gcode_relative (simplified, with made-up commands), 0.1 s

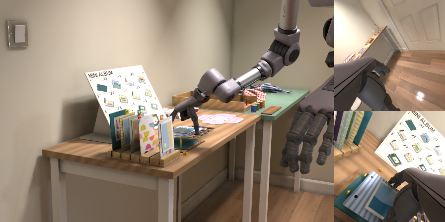R 287 -490 56, -1 -3 -100, 56 -83 2, 96, tips 15 -9 124, 26 102 125, 5 102 126, -12 42 56, -28 39 51. L 593 425 239, 0 0 -100, -100 0 0, 96, tips 15 12 123, 26 -105 124, 5 -106 125, -16 -106 122, -40 -102 103. Base. Camera 1124 891 439, -47 -86 -19, -88 48 1

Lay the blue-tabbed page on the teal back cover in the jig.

T1 G91 G1 X0.8 Y-0.8 Z0.2 A0.0 B0.0 C0.0 S80.7
